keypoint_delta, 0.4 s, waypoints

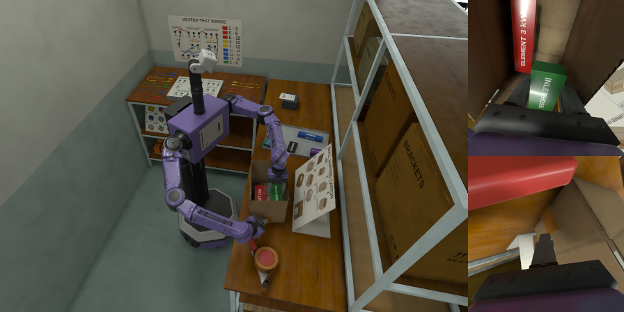R 138 1195 691, 57 59 57, -54 -25 80, 0. L 201 1109 824, -1 98 -20, 100 0 -5, 58. Base. Camera 1276, -1 72 69, 100 1 0

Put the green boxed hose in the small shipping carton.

R500500500 L499608502493499498507499497 B500500500
